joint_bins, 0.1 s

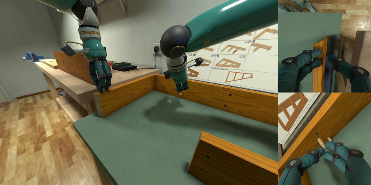R joints 96 45 -92 98 -136 87 76, 597 -181 85, 59 -39 -70, -81 -24 -54, 0, tips 0 -8 145, 12 9 147, -12 5 146. L joints 108 53 -96 86 -68 74 100, 510 137 114, -12 -8 -99, 64 76 -13, 12, tips 0 15 146, 12 -14 146, -12 -13 146. Torso joints 457. Base. Head 0 25. Camera 197 0 235, 91 0 -42, 0 -100 0

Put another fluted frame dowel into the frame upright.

128 127 128 127 128 128 128 0 128 128 128 128 128 128 128 128 128 128 128 128 128 128 128 128 32 128 128 128 128 128 128 128 127 128 128 128 128 128 128 128
